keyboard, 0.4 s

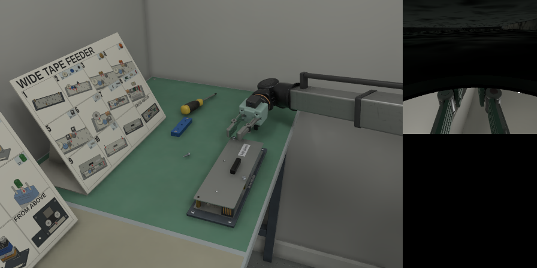R 94 508 891, -53 16 -83, 84 1 -54, 19. Base. Camera 561, 0 50 87, 100 0 0

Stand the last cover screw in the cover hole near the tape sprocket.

> a3 r27 s1 i7 q4 l4
